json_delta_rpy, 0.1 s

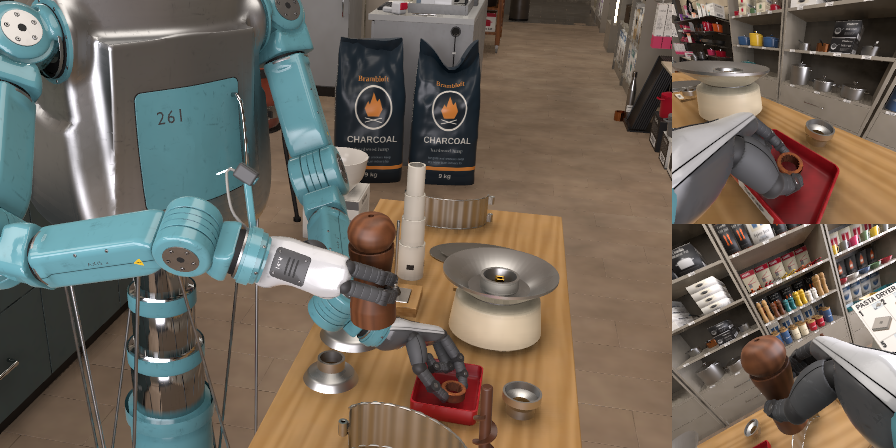R 584 -81 1081, 7 91 -40, 100 -8 0, 38, tips 15 20 124, 21 72 125, 4 74 125. L 560 147 804, 72 -2 -69, -4 -100 -1, 19, tips 15 -23 124, 16 -69 125, 6 -45 63. Base. Camera 1131 -717 1490, -64 67 -38, 72 70 2

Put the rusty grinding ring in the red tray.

{"right": {"grip": 0.24}, "left": {"grip": 0.04}}
